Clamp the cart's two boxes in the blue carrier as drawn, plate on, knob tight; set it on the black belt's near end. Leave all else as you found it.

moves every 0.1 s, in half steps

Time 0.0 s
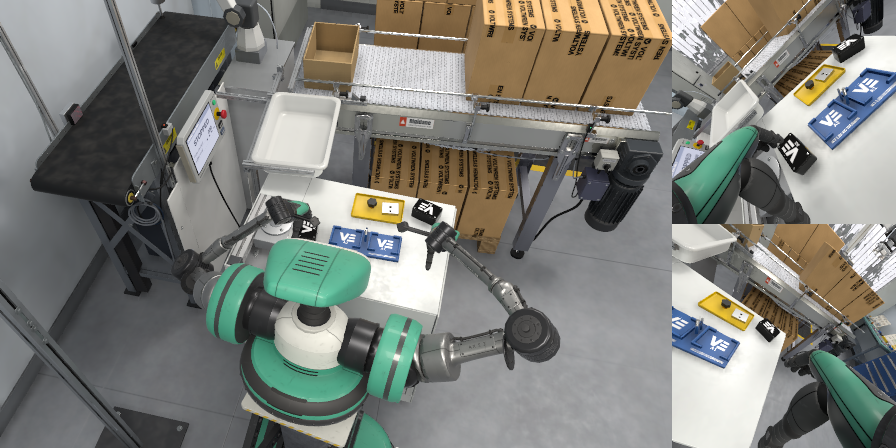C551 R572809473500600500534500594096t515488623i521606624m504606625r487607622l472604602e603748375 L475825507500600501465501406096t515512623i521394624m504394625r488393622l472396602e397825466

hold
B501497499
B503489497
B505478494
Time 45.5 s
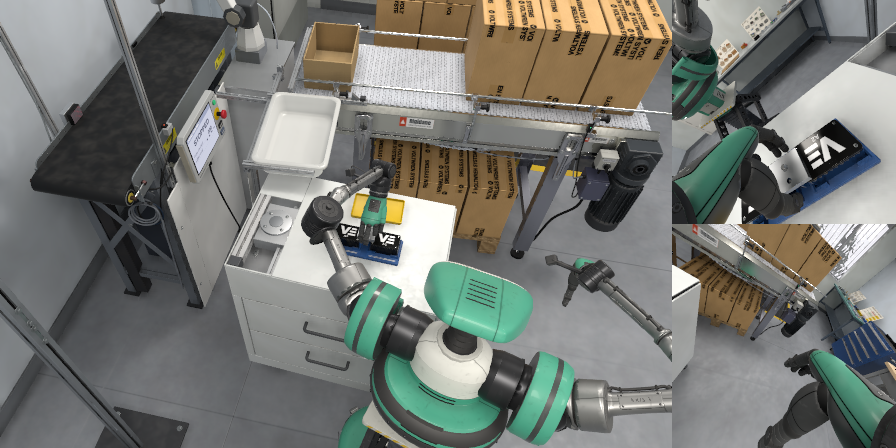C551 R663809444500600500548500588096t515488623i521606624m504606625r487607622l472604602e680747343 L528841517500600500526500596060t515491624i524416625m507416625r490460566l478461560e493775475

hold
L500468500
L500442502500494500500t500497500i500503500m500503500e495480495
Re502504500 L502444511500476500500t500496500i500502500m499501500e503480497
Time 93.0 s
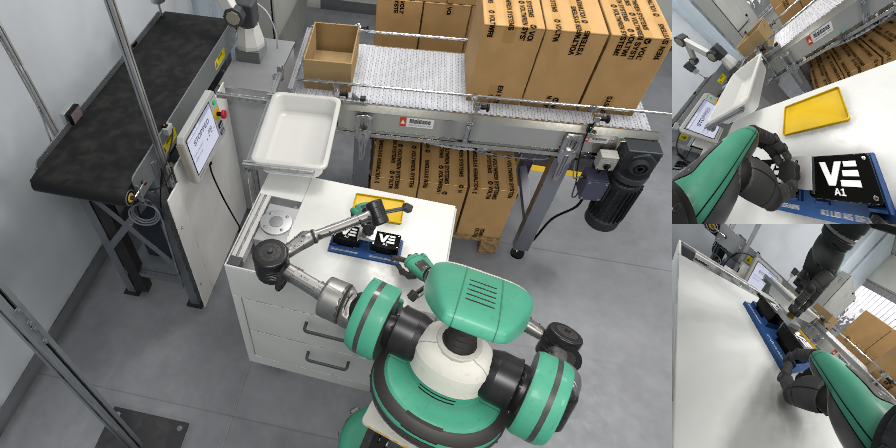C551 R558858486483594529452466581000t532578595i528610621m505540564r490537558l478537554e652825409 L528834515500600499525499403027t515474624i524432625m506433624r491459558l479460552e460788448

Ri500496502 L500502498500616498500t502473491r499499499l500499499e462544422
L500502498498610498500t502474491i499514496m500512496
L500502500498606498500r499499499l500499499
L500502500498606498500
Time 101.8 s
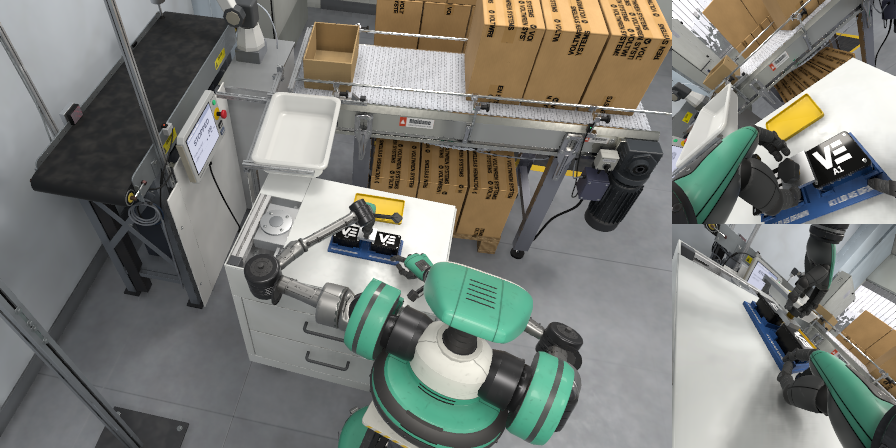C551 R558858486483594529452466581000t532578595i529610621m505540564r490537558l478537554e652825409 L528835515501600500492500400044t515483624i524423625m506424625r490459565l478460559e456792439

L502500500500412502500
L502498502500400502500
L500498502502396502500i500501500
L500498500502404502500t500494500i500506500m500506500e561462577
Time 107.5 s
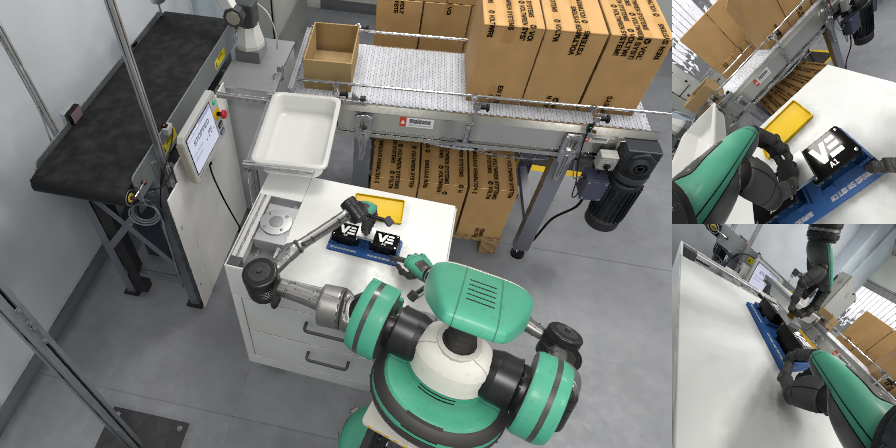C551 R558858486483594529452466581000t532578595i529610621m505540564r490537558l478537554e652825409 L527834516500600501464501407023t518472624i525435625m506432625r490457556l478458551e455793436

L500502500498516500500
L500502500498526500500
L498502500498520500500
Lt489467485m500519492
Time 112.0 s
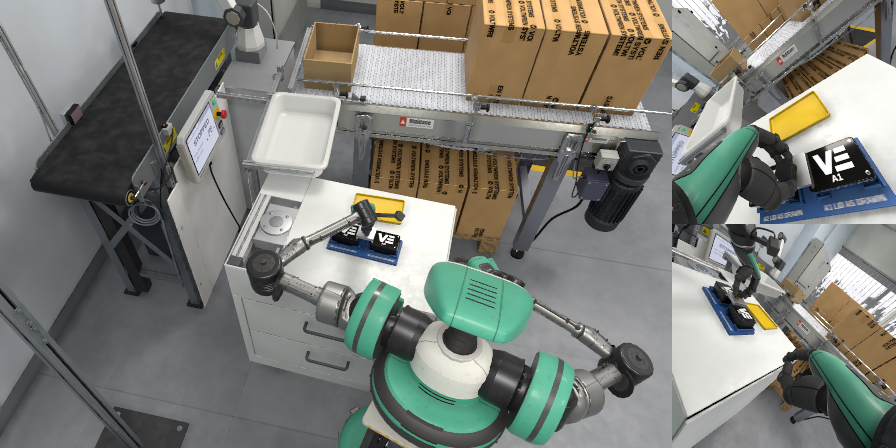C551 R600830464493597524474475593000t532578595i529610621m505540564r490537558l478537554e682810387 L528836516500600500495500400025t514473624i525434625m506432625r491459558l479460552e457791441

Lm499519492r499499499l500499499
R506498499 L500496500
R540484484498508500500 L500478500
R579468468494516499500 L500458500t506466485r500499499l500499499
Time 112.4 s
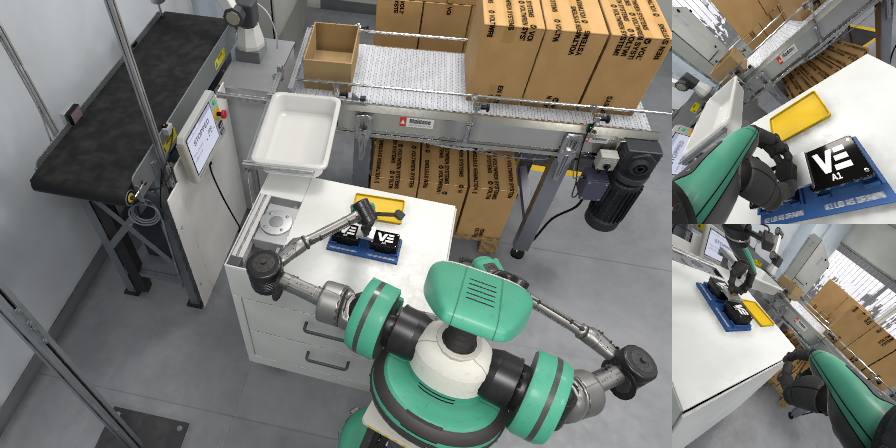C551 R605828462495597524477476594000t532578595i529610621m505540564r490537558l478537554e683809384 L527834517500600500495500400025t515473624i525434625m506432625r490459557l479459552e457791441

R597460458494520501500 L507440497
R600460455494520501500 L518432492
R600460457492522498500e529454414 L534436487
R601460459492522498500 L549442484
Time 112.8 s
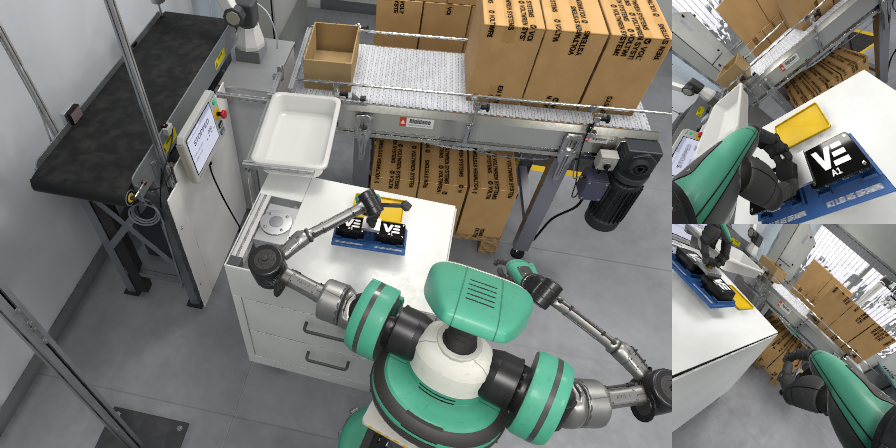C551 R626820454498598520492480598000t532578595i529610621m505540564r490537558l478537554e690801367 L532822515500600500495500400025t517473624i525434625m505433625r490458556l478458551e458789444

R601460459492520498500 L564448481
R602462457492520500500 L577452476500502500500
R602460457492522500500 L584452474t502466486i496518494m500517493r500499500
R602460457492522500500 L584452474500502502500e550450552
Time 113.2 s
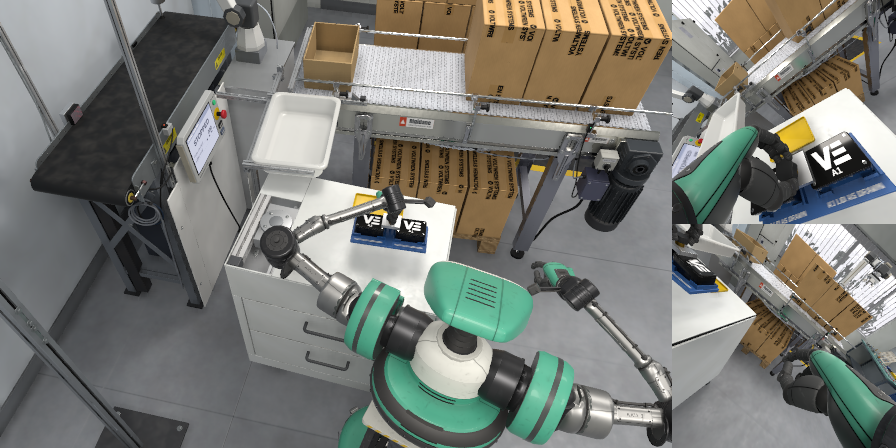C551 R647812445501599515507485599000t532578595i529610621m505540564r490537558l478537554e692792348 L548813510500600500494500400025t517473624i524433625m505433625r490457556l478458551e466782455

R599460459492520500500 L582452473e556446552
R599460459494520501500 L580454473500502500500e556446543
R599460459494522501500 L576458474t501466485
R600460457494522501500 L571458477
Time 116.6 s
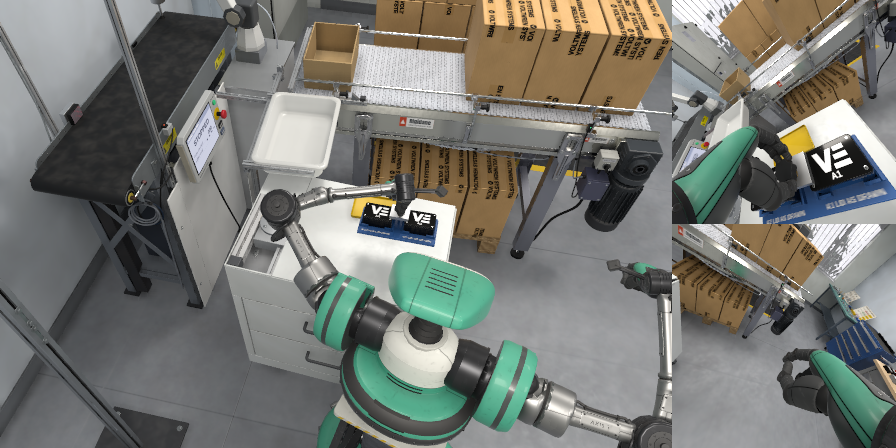C551 R685790430500600501546500589000t532578595i529610621m505540564r490537558l478537554e668783333 L549801509500600500494500400025t514473624i523434625m506432625r490457556l478458551e465766473

B491546504
B491549505
B490552506
B489554506
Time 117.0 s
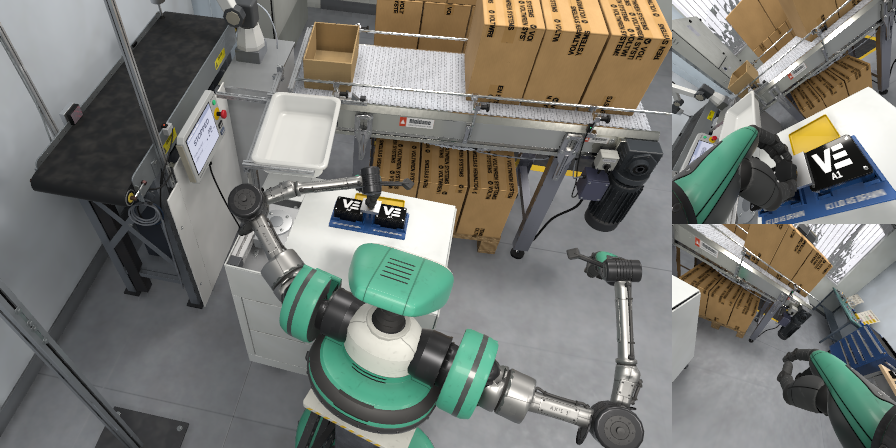C551 R664789438500600501545499589000t532578595i529610621m505540564r490537558l478537554e649783341 L526801516500600500496500400025t514473624i523434625m506432625r490457556l478458551e444766478

B488556506
B488558506
B488560506
B488561506
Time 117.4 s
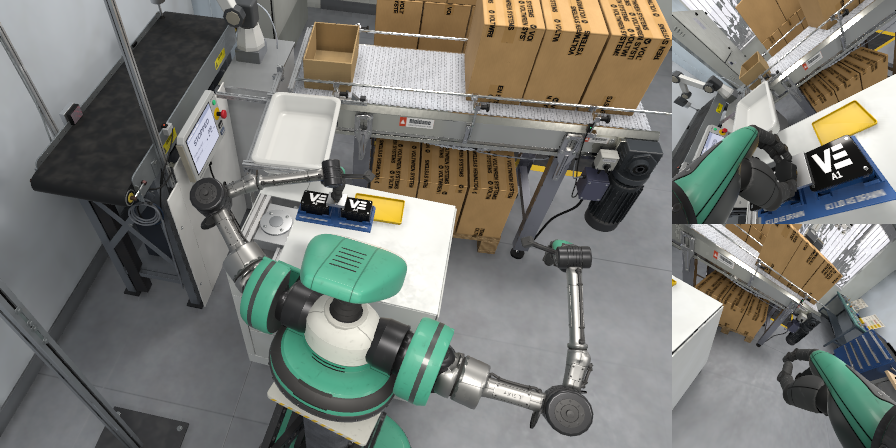C551 R639789447500600501544499590000t532578595i529610621m505540564r490537558l478537554e626783350 L500801522500600500498500400025t514473624i523434625m506432625r490457556l478458551e419766483

B488561506
L500494498 B488561506
B488561506
B488560506
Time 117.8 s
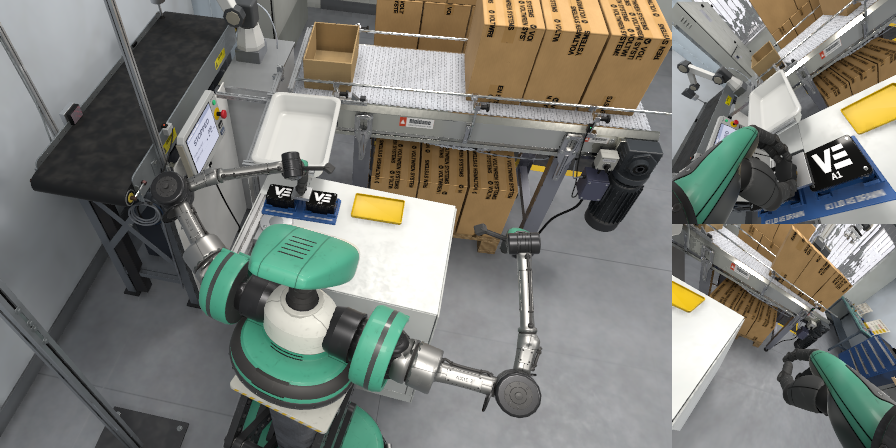C551 R612789456500600501542499591000t532578595i529610621m505540564r490537558l478537554e601783359 L472801529500600500499500400025t514473624i523434625m506432625r490457556l478458551e392766489

B488559506
B488557505
B489555505
B490553505
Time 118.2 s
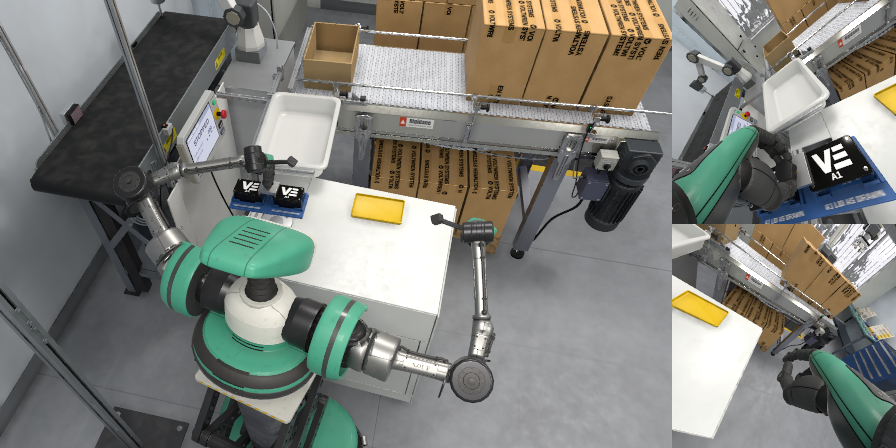C551 R588789464500600501541499591000t532578595i529610621m505540564r490537558l478537554e578783367 L447801535500600500501500400025t514473624i523434625m506432625r490457556l478458551e366766493

B490550505
B491547505
B491543505
B492539504
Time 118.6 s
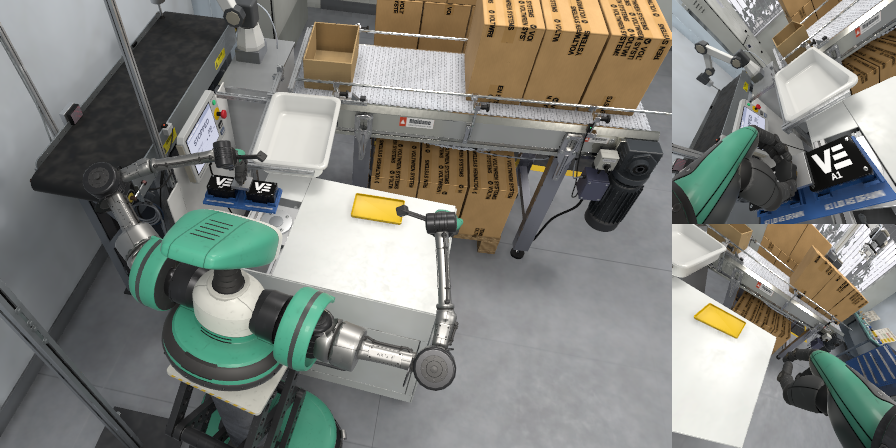C551 R567789470500600501539499592000t532578595i529610621m505540564r490537558l478537554e559783373 L425801539500600500502500400025t514473624i523434625m506432625r490457556l478458551e345766496

B493535503
B494531503
B495526503
B496521502
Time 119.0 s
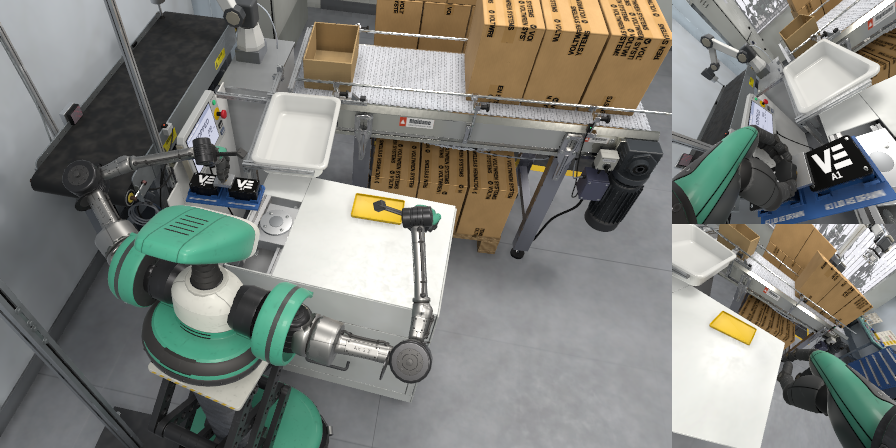C551 R556789474500600501539499592000t532578595i529610621m505540564r490537558l478537554e546783377 L413801541500600500503500400025t514473624i523434625m506432625r490457556l478458551e331766498

B497516501
B498511501
Lt504466485i498517494m500519491 B499506501
hold
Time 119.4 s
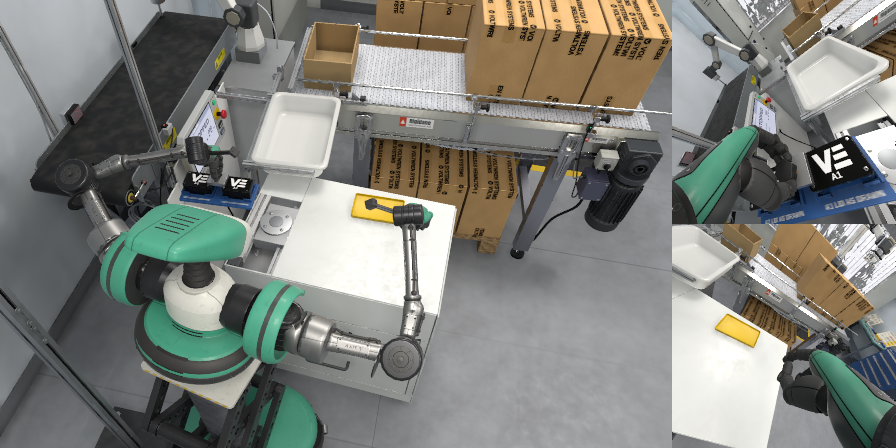C551 R550789475500600501538499592000t532578595i529610621m505540564r490537558l478537554e541783379 L408801542500600500503500400025t514473624i524434625m506432625r490457556l478458551e326766499

hold
hold
hold
hold
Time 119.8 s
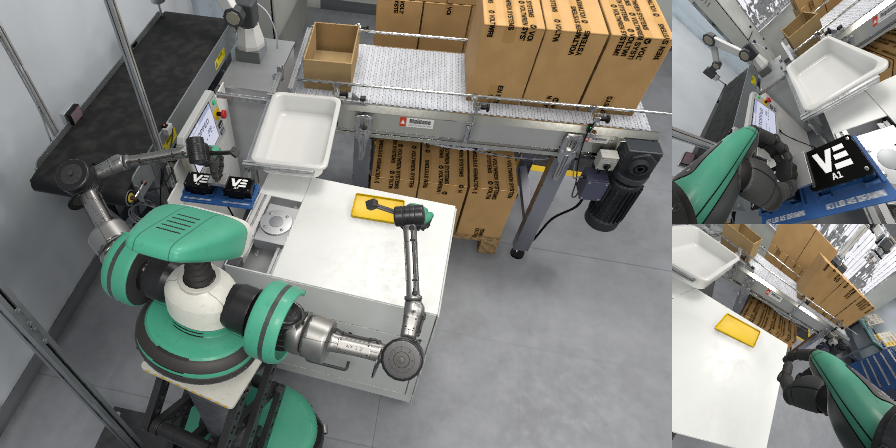C551 R551789475500600501538499592000t532578595i529610621m505540564r490537558l478537554e541783379 L408801542500600500503500400025t515473624i524434625m506432625r490457556l478458551e326766499

hold
hold
hold
hold
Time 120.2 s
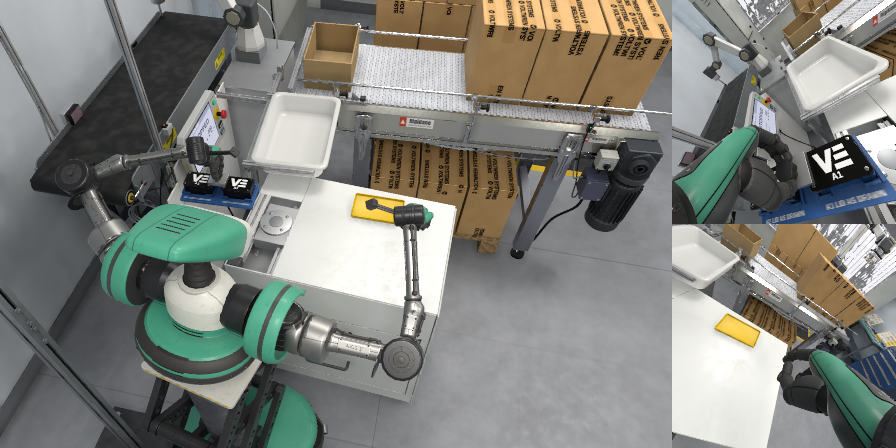C551 R551789475500600501538499592000t532578595i529610621m505540564r490537558l478537554e541783379 L408801542500600500503500400025t515473624i524434625m506432625r490457556l478458551e326766499

L478490499
L452484502500502500500
L425478504
L407474504500502500500
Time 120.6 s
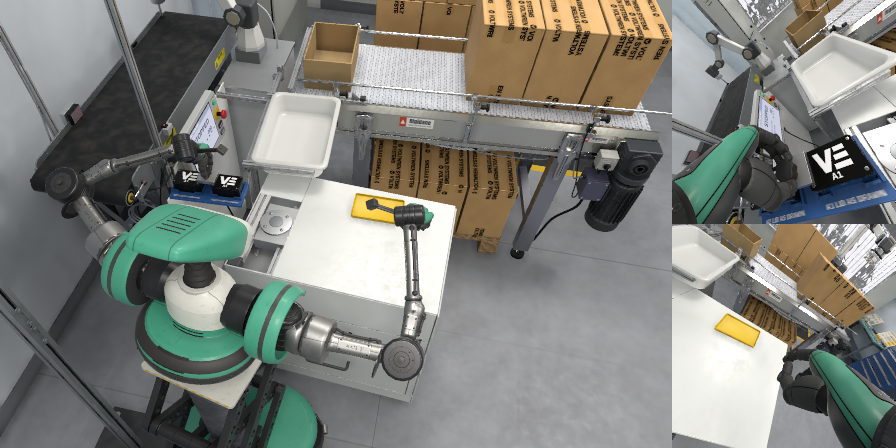C551 R551789475500600501538499592000t532578595i529610621m505540564r490537558l478537554e541783378 L397799543500600500503500400025t515473624i524434625m506432625r490457556l478458551e319770495

L399470504500502500500
L396472505500504500500
L398472508
L398474508500502502500
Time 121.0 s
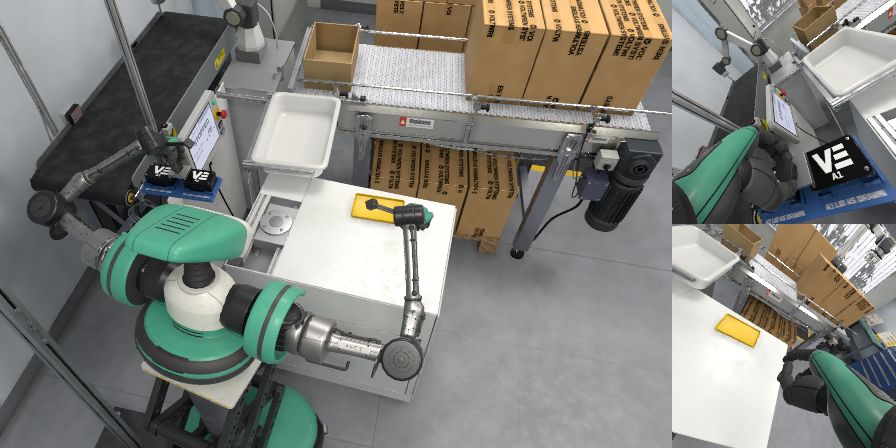C551 R551789475500600501538499592000t532578595i529610621m505540564r490537558l478537554e541783378 L375794545501600500501500400025t515473624i524434625m506432625r490457556l478458551e307779483

L398476508500502502500
L397478510
L397480514500502500500
L397482514e486532462
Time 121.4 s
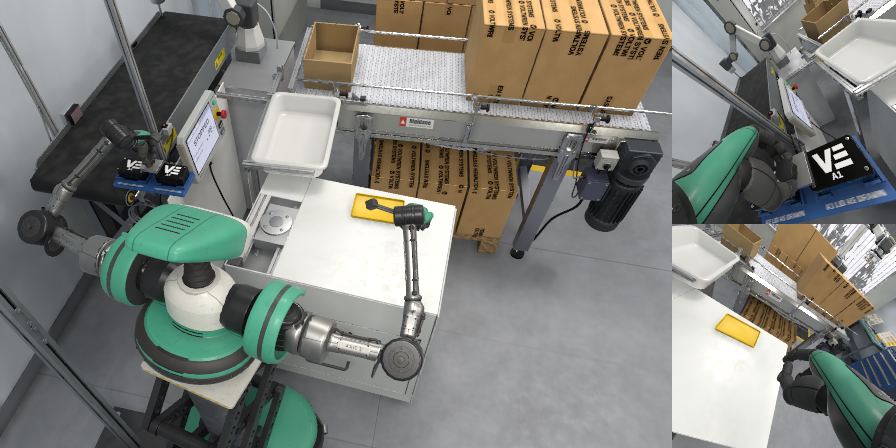C551 R551789475500600501538499592000t532578595i529610621m505540564r490537558l478537554e541783378 L356791547500600500499500400025t515473624i524434625m506432625r490457556l478458551e302787473

L396486516e491532469
L398488518e493526478
L399488520
L399492520
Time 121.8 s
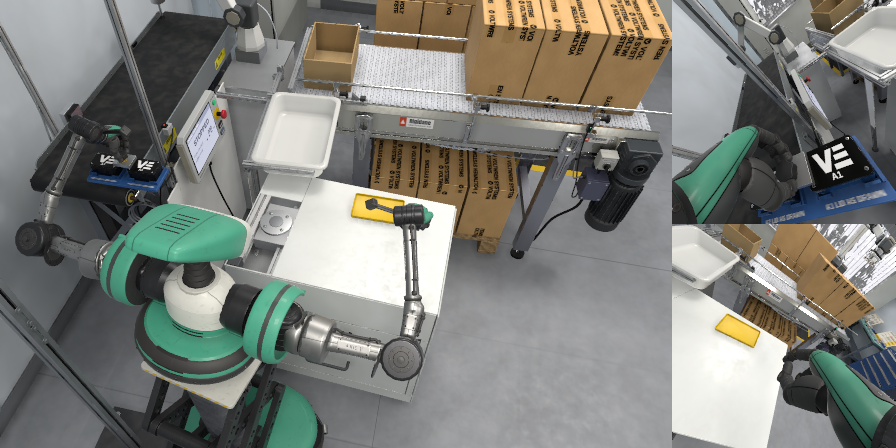C551 R551789475500600501538499592000t532578595i529610621m505540564r490537558l478537554e541783378 L331790551501600500499500400025t515473624i524434625m506432625r490457556l478458551e300792467

L399492522
L398494524
L400494527
L402496527
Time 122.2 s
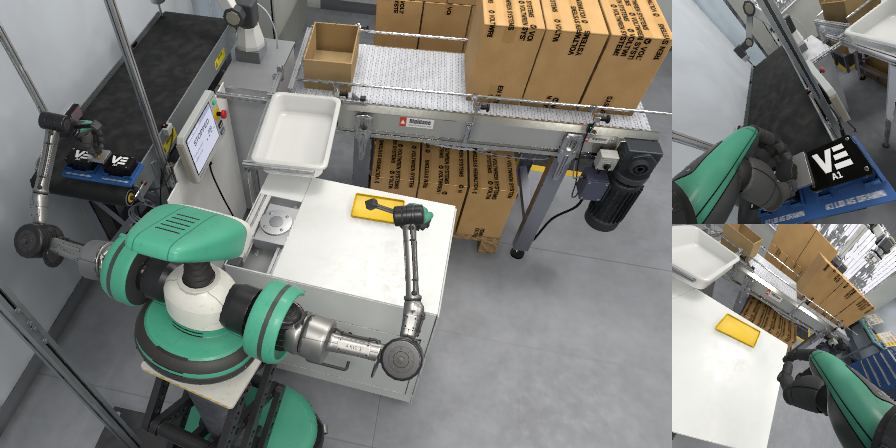C551 R551789475500600501538499592000t532578595i529610621m505540564r490537558l478537554e541783378 L310790557501600499499499400025t515473624i524434625m506432625r490457556l478458551e299792466

L412496536
L427500543
L448502550
L465504554
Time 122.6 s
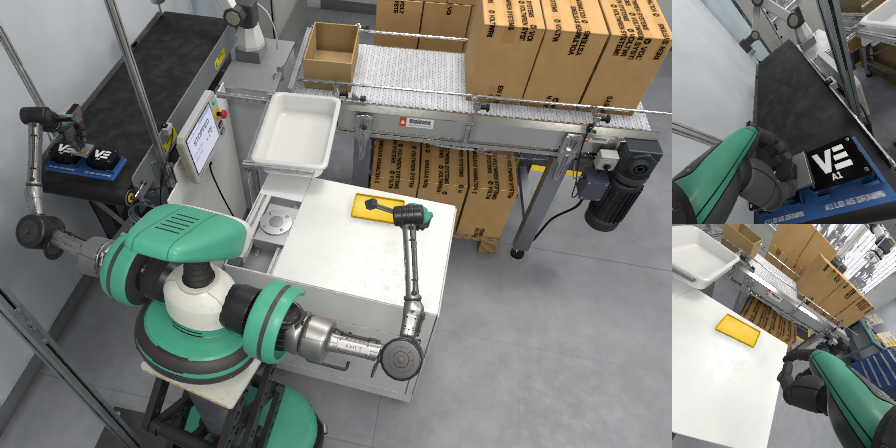C551 R551789475500600501538499592000t532578595i529610621m505540564r490537558l478537554e541783378 L294792566501600499499499400025t515473624i524434625m506433625r490457556l478458551e301788471

L483504558
L493504558
L502502548
L505500534
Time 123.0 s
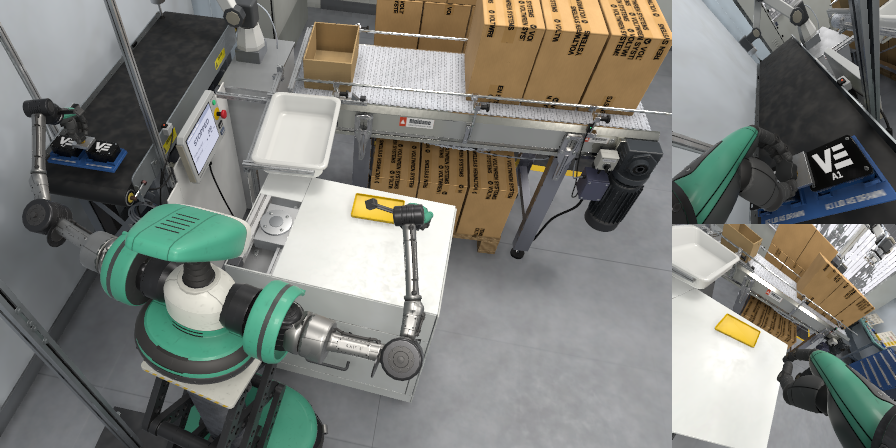C551 R551789475500600501538499592000t532578595i529610621m505540564r490537558l478537554e541783378 L292794577500600499499499400025t515473624i524434625m506433625r490457556l478458551e305782479

L506496518502502500500
hold
L504492501
hold
hold
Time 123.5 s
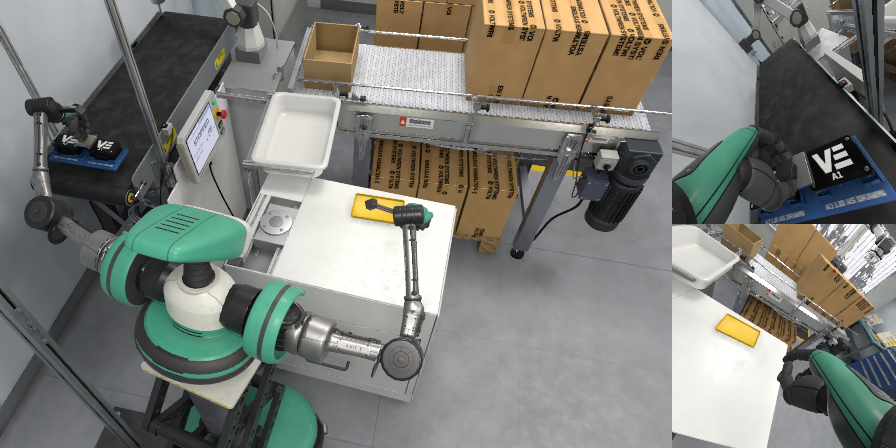C551 R551789475500600501538499592000t532578595i529610621m505540564r490537558l478537554e541783378 L293795579500600500498500400025t515473624i524434625m506433625r490457556l478458551e306781480

hold
hold
hold
Lt504465485
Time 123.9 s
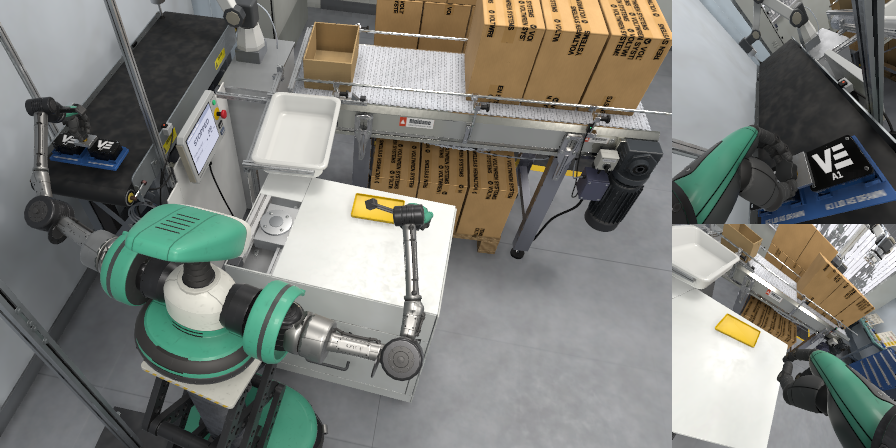C551 R551789475500600501538499592000t532578595i529610621m505540564r490537558l478537554e541783378 L293795579500600500498500400025t515473624i524434625m506433625r490457556l478458551e306781480

hold
L503492497
hold
hold
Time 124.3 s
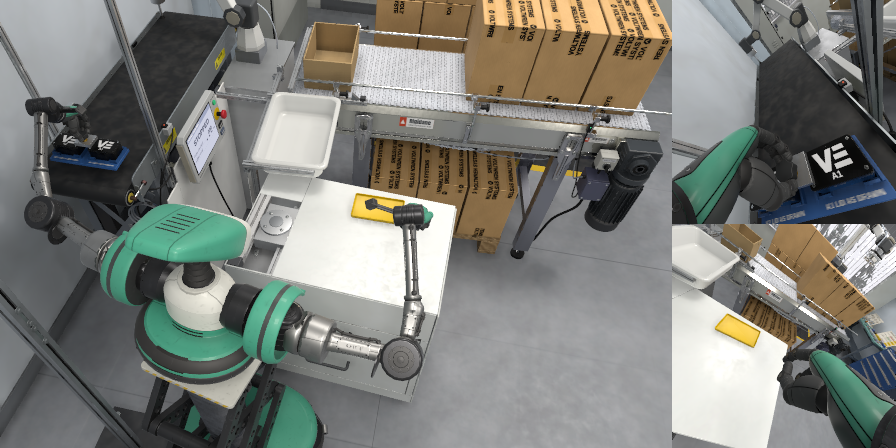C551 R551789475500600501538499592000t532578595i529610621m505540564r490537558l478537554e541783378 L293795579500600500498500400025t515473624i524434625m506433625r490457556l478458551e306781480

hold
L500494500
L503500513
L506506528
L507512532500502500500
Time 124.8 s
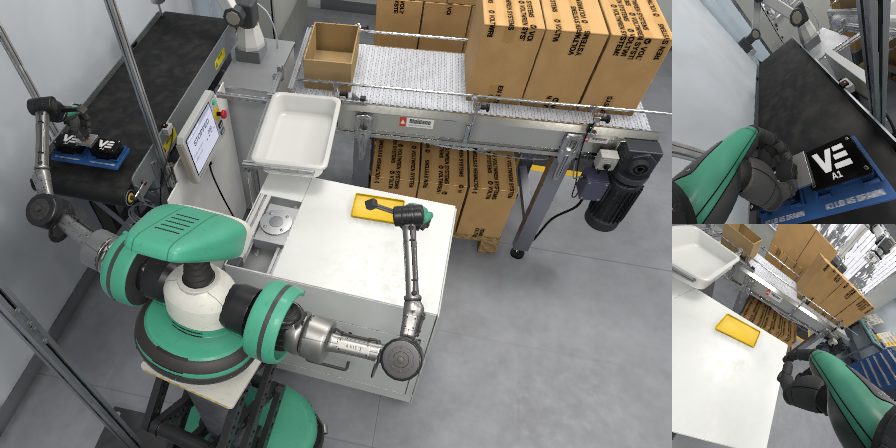C551 R551789475500600501538499592000t532578595i529610621m505540564r490537558l478537554e541783378 L293796582500600500498500400025t515473624i524434625m506433625r490457556l478458551e307780483

L505518526
L503520513
L502520502
L501516496
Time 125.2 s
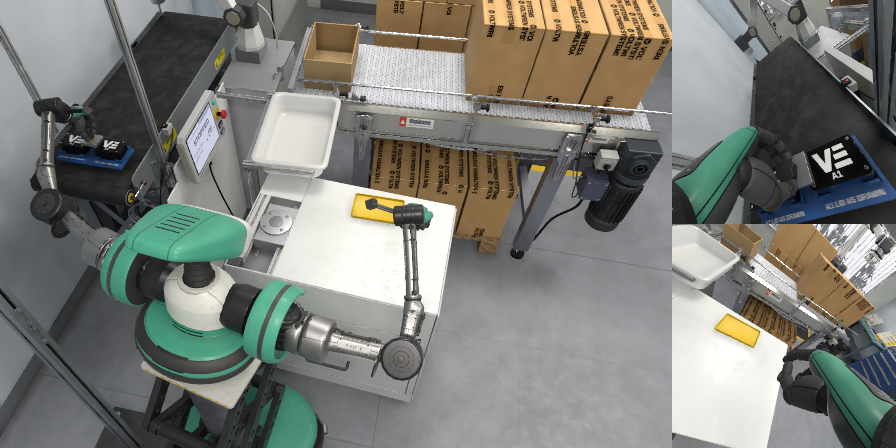C551 R551789475500600501538499592000t532578595i529610621m505540564r490537558l478537554e541783378 L294801586500600500497500400025t515473624i524434625m506433625r490457556l478458551e308780484

L501512496
L500506498
L500504498
L502502498
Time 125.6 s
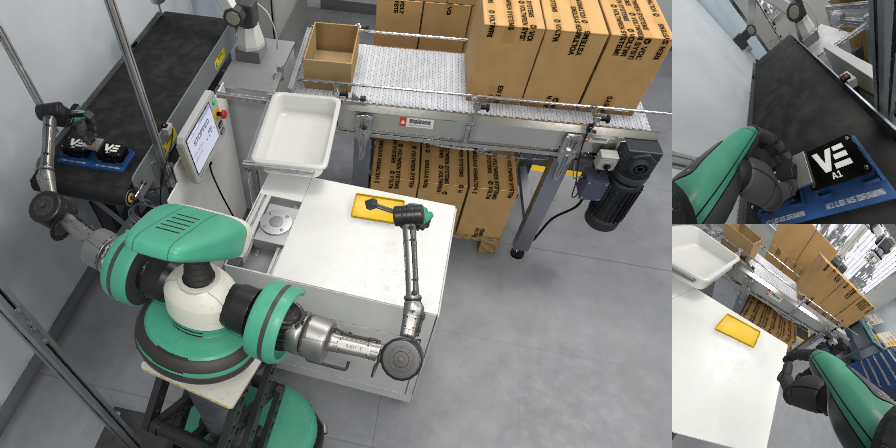C551 R551789475500600501538499592000t532578595i529610621m505540564r490537558l478537554e541783378 L294805586501600500497500400025t515473624i524434625m506433625r490457556l478458551e308781483

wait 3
L500500498t503473491i497513496m499514494
Lt501491498i499504499m500505498
Lt500501500i500499500m500499500
Lt500501500
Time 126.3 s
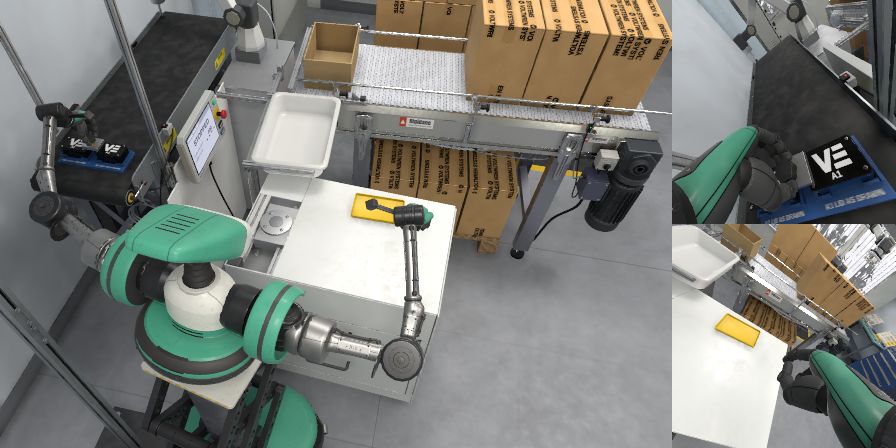C551 R551789475500600501538499592000t532578595i529610621m505540564r490537558l478537554e541783378 L294805586500600500497500400028t515475624i524432625m506431625r490457556l478458551e308781483

Lt500502500i500499500m500499500
L500500498t500502500i500498500m500498500
Lt500506500i500494500m500495500r500501501l500501501
Lt500506500i500492500m500492500r500502504
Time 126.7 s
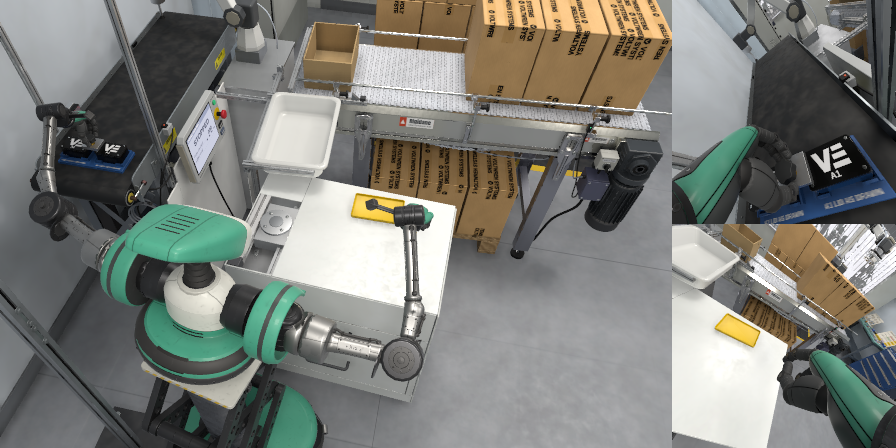C551 R551789475500600501538499592000t532578595i529610621m505540564r490537558l478537554e541783378 L294805585500600500497500400034t515478624i524430625m506428625r490457556l478458551e307781483

Li499495500m500496500l501502505
Lt500501500i499499500m500499500r500501507l500501503
Lt500503500i500498500m500499500l501501506
L500494500t500508500i500492500m500493500r500500504l500501504
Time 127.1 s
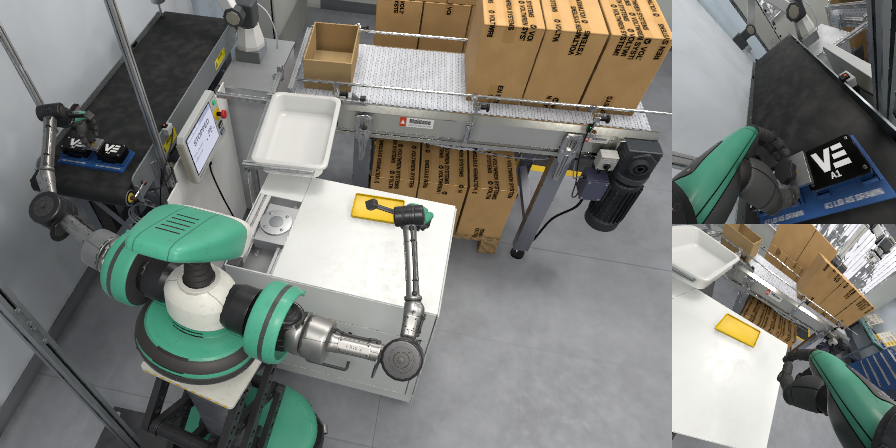C551 R551789475500600501538499592000t532578595i529610621m505540564r490537558l478537554e541783378 L294805585500600500498500400044t515483624i524424625m506423626r490459564l479460557e307781483

L500488500t500509500i500491500m500492500r500500502l501501504
L500478500r500500502
L500468498l500500501
L501458496
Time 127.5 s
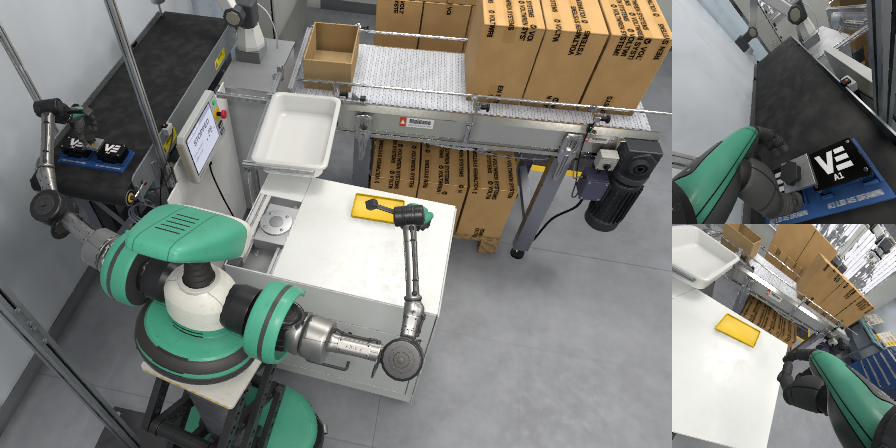C551 R551789475500600501538499592000t532578595i529610621m505540564r490537558l478537554e541783378 L294800585501600500498500400059t515491624i524416625m506416625r490459566l479461560e308780484

L502452490
L505458470
L508468444
L511480416
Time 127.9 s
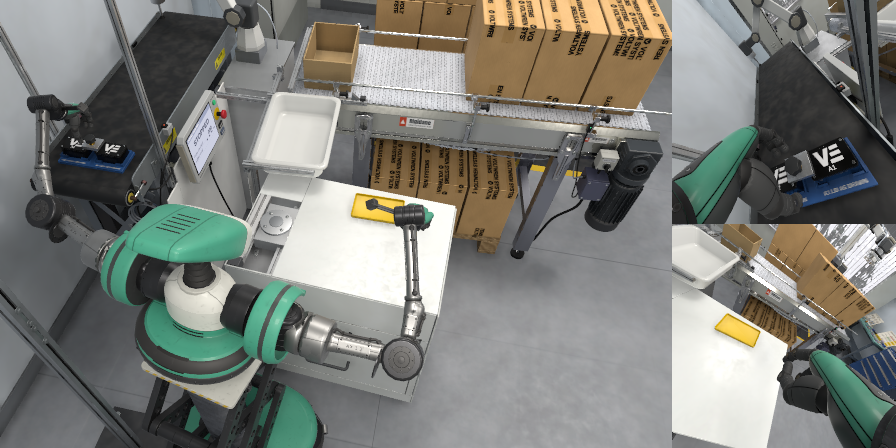C551 R551789475500600501538499592000t532578595i529610621m505540564r490537558l478537554e541783378 L295792577500600500498500400060t515491624i524416625m506416625r490459566l478461560e306781481

L515488397
L518492393
L516494399
L514494421e488534454
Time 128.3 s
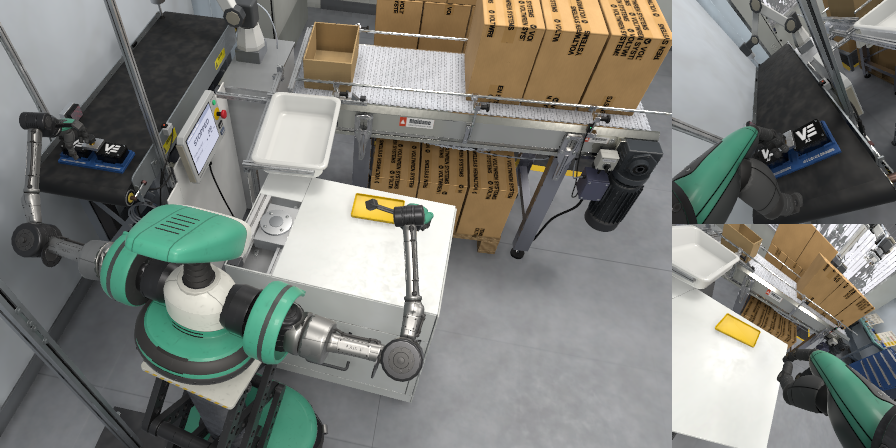C551 R551789475500600501538499592000t532578595i529610621m505540564r490537558l478537554e541783378 L298790556500600501498501400060t515491624i524416625m506416625r490459566l478461560e299790465

L510496445e495528476
L506498473e498514489
hold
hold
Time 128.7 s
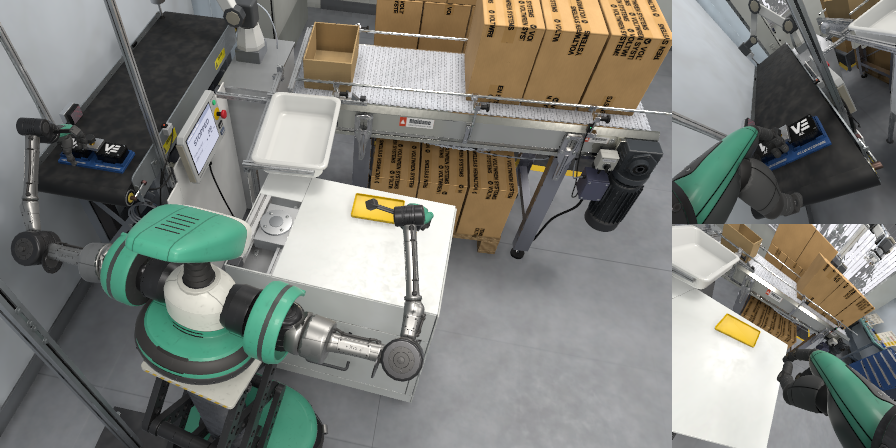C551 R551789475500600501538499592000t532578595i529610621m505540564r490537558l478537554e541783378 L299790551500600500498500400060t515491624i524416625m506416625r490459566l478461560e298794462

hold
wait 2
L498502500
L498502502
hold
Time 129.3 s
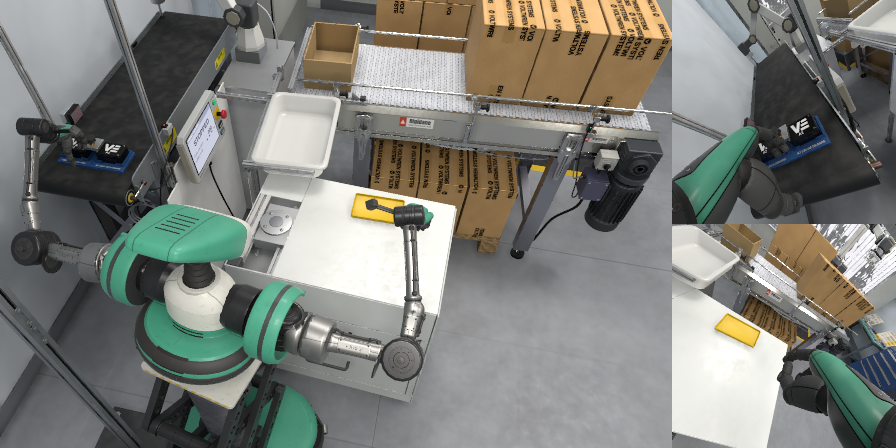C551 R551789475500600501538499592000t532578595i529610621m505540564r490537558l478537554e541783378 L299790551500600500498500400060t515491624i524416625m506416625r490459566l478461560e298794462

hold
hold
hold
hold
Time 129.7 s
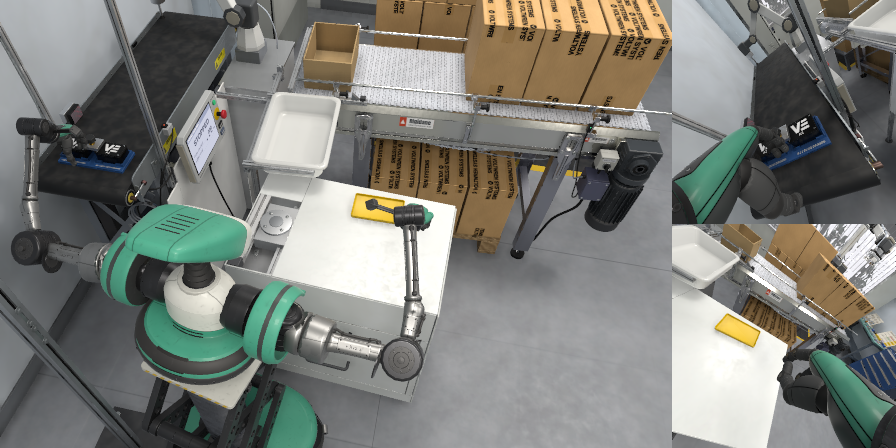C551 R551789475500600501538499592000t532578595i529610621m505540564r490537558l478537554e541783378 L299790551500600500498500400060t515491624i524416625m506416625r490459566l478461560e298794462

hold
hold
hold
hold
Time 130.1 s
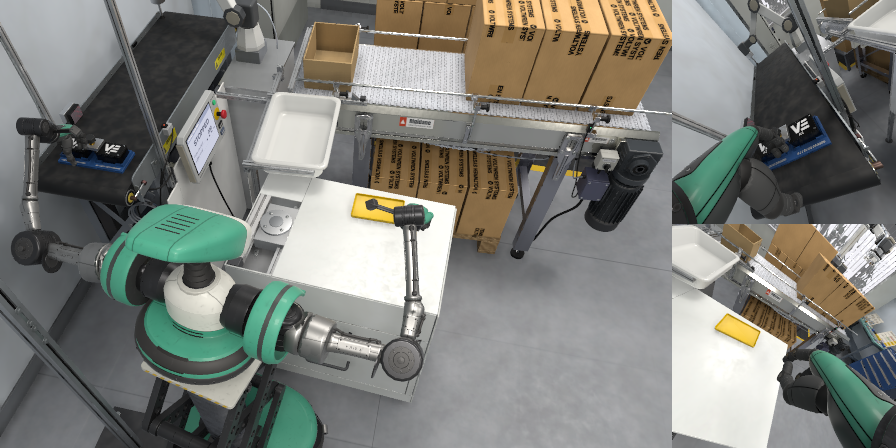C551 R551789475500600501538499592000t532578595i529610621m505540564r490537558l478537554e541783378 L299790551500600500498500400060t515491624i524416625m506416625r490459566l478461560e298794462

done
